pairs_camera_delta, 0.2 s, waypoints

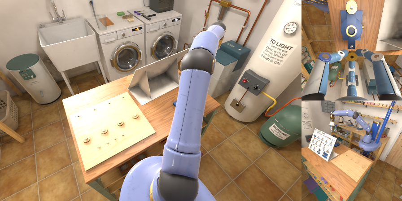R 285 -136 829, -1 66 75, -2 -75 66, 22, tips 0 -19 146, 17 10 147, -16 10 146. Base. Head -29 49. Camera 755, 0 -66 -75

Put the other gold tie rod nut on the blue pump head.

position x=+1 y=+13 z=+15 grip=-15 thumb thumb_x=+0 thumb_y=+6 thumb_z=-3 index index_x=-7 index_y=-5 index_z=-4 middle middle_x=+5 middle_y=-3 middle_z=-2 | base forward=+0 left=+0 turn_left=+0.0
